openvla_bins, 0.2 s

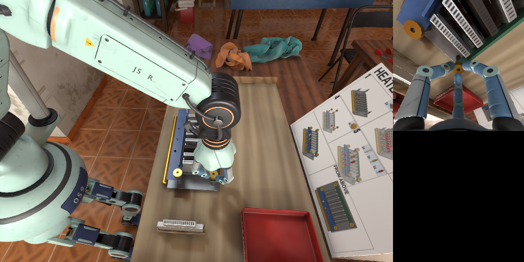R 46 111 519, 4 64 77, 97 -20 11, 19, tips 0 -17 146, 15 9 146, -15 8 146. Base. Camera 566, -3 -63 -77

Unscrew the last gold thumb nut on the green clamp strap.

128 125 125 128 131 132 17 128 124 130 134 132 131 123 131 131 128 128 128
